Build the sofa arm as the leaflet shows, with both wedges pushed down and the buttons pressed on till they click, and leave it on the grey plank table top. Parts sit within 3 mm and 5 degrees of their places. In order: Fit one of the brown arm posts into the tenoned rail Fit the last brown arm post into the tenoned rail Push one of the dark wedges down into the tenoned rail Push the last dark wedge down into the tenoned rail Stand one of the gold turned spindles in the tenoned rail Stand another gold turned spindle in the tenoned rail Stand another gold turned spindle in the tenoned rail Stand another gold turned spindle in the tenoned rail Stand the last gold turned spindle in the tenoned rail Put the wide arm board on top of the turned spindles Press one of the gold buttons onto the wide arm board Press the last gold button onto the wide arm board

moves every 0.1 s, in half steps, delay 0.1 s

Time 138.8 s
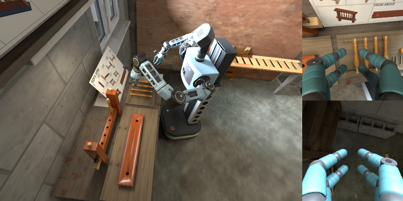C553 R526749571456590493485500599019t518482631i519518631m481517631r481483631e622674584 L479686434484598511519492598023t519520631i519481631m481481631r481519631e540663382

L514622531486492477500
L512614521489494483500e486538521
L509600513493496488500
L507584508495496492500
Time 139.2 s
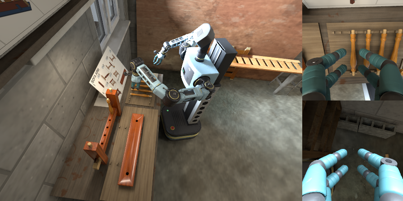C553 R526749571456590493485500599019t518482631i519518631m481517631r481483631e622674584 L482705439497600502514498599023t519520631i519481631m481481631r481519631e537669386

L504570504498498494500
L504554502
L502536500498500498500
L502518500
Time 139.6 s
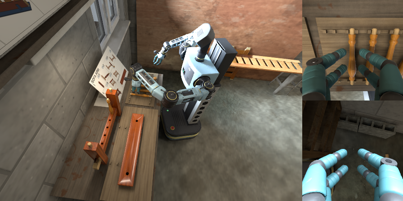C553 R526749571456589493485500599019t518482631i519518631m481517631r481483631e622674584 L482716440500600500513500599023t519520631i519481631m481481631r481519631e537672387

hold
hold
hold
hold
hold
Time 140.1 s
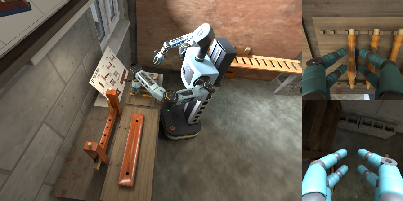C553 R526749571456589493485500599019t518482631i519518631m481517631r481483631e622674584 L482718440500600500513500599023t519520631i519481631m481481631r481519631e536673387

hold
L502500496
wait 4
L504510498
L506520498
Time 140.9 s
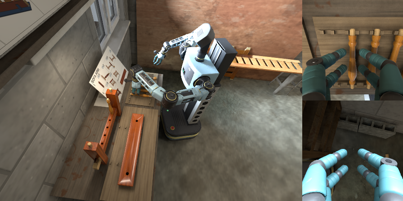C553 R526749571456589493485500599019t518482631i519518631m481517631r481483631e622674584 L482718439500600500513500599023t519520631i519481631m481481631r481519631e537674387

L506530498502500502500
L504534498
L502532498
L502526500
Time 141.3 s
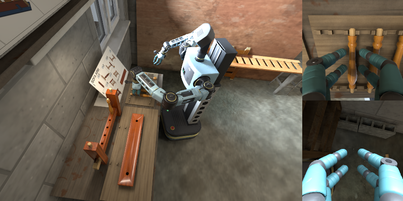C553 R526749571456589493485500599019t518482631i519518631m481517631r481483631e622674584 L482723439500600500513500599023t519520631i519481631m481481631r481519631e537676385

L502516500
hold
hold
hold
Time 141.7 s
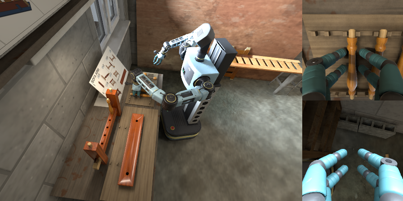C553 R526749571456589493485500599019t518482631i519518631m481517631r481483631e622674584 L482726439500600501513500599023t519520631i519481631m481481631r481519631e537677385

hold
Lt500494500i500504500m500505500r500496500
hold
Lt500494500i500504500m500505500r500496500
Lt500495500i500504500r500496500
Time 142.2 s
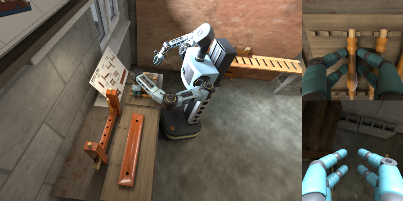C553 R526749571456589493485500599019t518482631i519518631m481517631r481483631e622674584 L482726439499600501513500599014t519514631i519484631m481484631r481516631e537677385

Li500504501m500500499r500496501
Lt500499499i500504500r500496500
L502490498t500496498i500504498m500507498r500496498
L502474498t500490496i500513494m500516494r500488494
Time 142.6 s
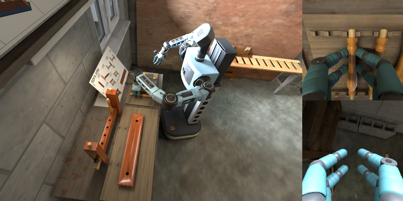C553 R526749571456589493485500599019t518482631i519518631m481517631r481483631e622674584 L482726439499600501513500599010t519512631i519486632m481483631r481514632e537677385

L502448496t500485493i500521489m500524489r500480489
L502422496500500502500t500484492i500523488m500525488r500477488
L499398490503502508500t500485493
L495380480507504516500r500478489
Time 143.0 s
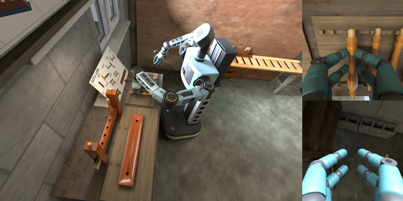C553 R526749571456589493485500599019t518482631i519518631m481517631r481483631e622674584 L482715439498600501513499599007t519510630i519487630m481486631r481512630e537672385

L490372469512506523500
L483370455514508529500
L476372442517508535500
L471378430517508539500
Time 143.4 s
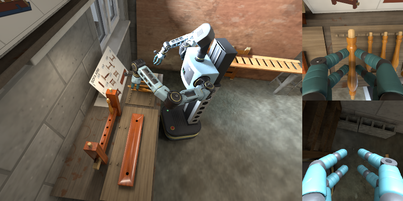C553 R526749571456589493485500599019t518482631i519518631m481517631r481483631e622674584 L479695433484598508517494598007t519510630i519487630m481486631r481513630e541665379

L466386420519510543500
L461394413519510545500
L459400405520510549500
L456406401518510549500
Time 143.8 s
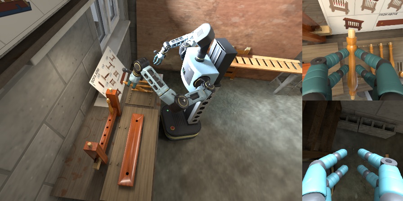C553 R526749571456589493485500599019t518482631i519518631m481517631r481483631e622674584 L472677420462590520525489596007t519510630i519487630m481486631r481513630e548663369

L454412397518510551500
L452418395518508553500
L452424393518508557500
L452428393518508559500
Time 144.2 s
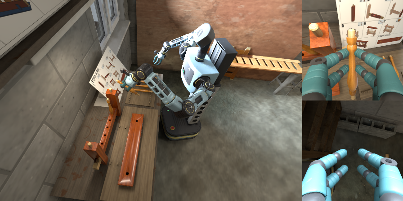C553 R526749571456589493485500599019t518482631i519518631m481517631r481483631e622674584 L465665406442576530532487594007t519510630i519487630m481486631r481513630e554664363

L450432391518508559500
L447436388518506559500
L445450388518506559500
L448468392517504561500
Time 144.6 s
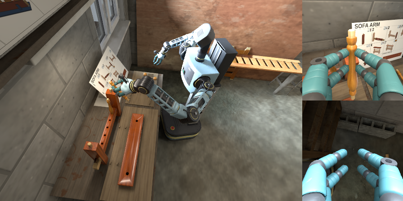C553 R526749571456589493485500599019t518482631i519518631m481517631r481483631e622674584 L455652387422547541541490590007t519510630i519487630m481486631r481513630e560670356

L450498395517504561500
L453530405516502559500
L462562419516500553500
L471586440513498543500
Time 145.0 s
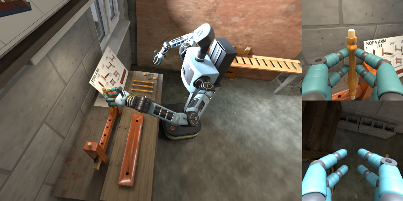C553 R526749571456589493485500599019t518482631i519518631m481517631r481483631e622674584 L447653372413517546546496589007t519510630i519487630m481486631r481513630e562680354

L483592459508498531500
L490588477506498522500
L495574488
L498558494503498508500
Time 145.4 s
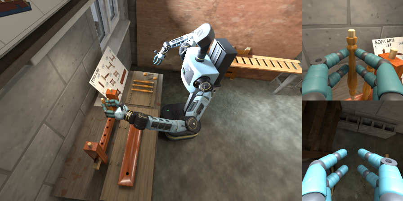C553 R526749571456589493485500599019t518482631i519518631m481517631r481483631e622674584 L445667366411502546546500589007t519510630i519487630m481486631r481513630e564692355

L500540498
hold
hold
L502502500
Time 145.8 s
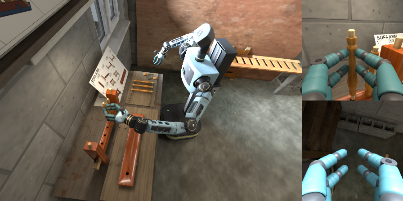C553 R526749571456589493485500599019t518482631i519518631m481517631r481483631e622674584 L444672366411500545545500589007t519510630i519487630m481486631r481513630e565695355

hold
Lt500487494i500523488m500523489r500478488
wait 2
L502498502
L502498504
hold
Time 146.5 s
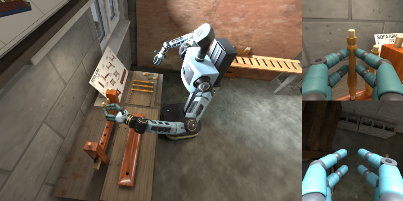C553 R526749571456589493485500599019t518482631i519518631m481517631r481483631e622674584 L444672366411500545545500589007t519510630i519487630m481486631r481512630e565695355

L502498502
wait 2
L502500500500502502500
L502506500498502504500
L504510500
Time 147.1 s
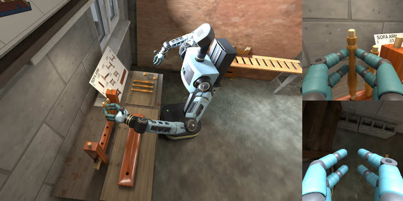C553 R526749571456589493485500599019t518482631i519518631m481517631r481483631e622674584 L444672366411500545545500589007t519510630i519487630m481486631r481512630e565696356

L504512500
L504512502498500502500
L502514500
L502514500
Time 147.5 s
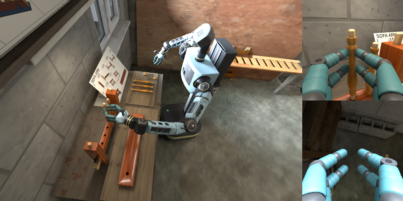C553 R526749571456589493485500599019t518482631i519518631m481517631r481483631e622674584 L444674366411499546546501589007t519510630i519487630m481486631r481512630e565697356

L502514500
L502514500
L502514502
L502514502
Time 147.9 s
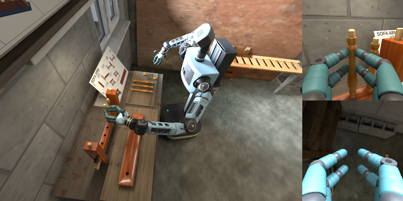C553 R526749571456589493485500599019t518482631i519518631m481517631r481483631e622674584 L444677366411499546546502589007t519510630i519487630m481486631r481512630e566698356

L502514502
L502514500
L502514500
L502510500
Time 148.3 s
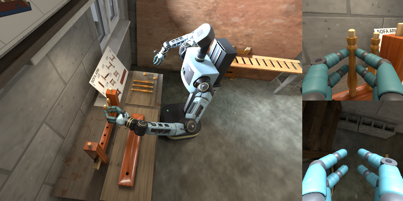C553 R526749571456589493485500599019t518482631i519518631m481517631r481483631e622674584 L444679366411499546546502589007t519510630i519487630m481486631r481512630e566699356

L502506500
Lt500487495i500524487
hold
hold
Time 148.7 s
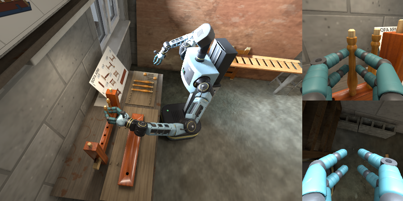C553 R526749571456589493485500599019t518482631i519518631m481517631r481483631e622674584 L444681366411499546546502589007t519510631i519487630m481486631r481513630e566700356

Lt500493498i500512495m500512496r500488495
Lt500500499i500499500m500499500r500499500
Lt500502500i500498500m500498500r500502500
Lt500504500i500496500m500496500r500504500
Lt500507500i500495500m500495500r500506500
Lt500507500i500495500m500495500r500506500
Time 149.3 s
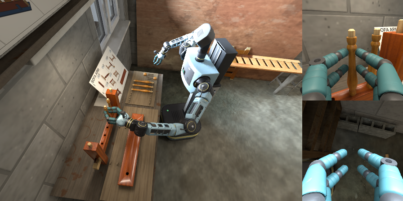C553 R526749571456589493485500599019t518482631i519518631m481517631r481483631e622674584 L444681366411499546546502589014t519514631i519484631m481483631r481516631e566700356

Li500498500m500498500r500503500
Lt500502500
L508492497m500501500
L516478493
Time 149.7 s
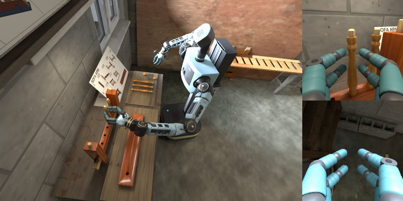C553 R526749571456589493485500599019t518482631i519518631m481517631r481483631e622674584 L444681366411499546546502589023t519519631i519481631m481480631r481520631e566700356

L527456492500500498500
L538434493497500492500e530456468
L545420511495500480500
L549422538491500465500
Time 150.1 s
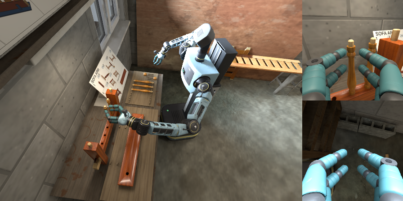C553 R526749571456590493485500599019t518482631i519518631m481517631r481483631e622674584 L448674365411501546546502589023t519519631i519481631m481480631r481520631e569697354

L551434568488500453500
L551454590486498445500
L552474606484496441500
L551488619484494441500
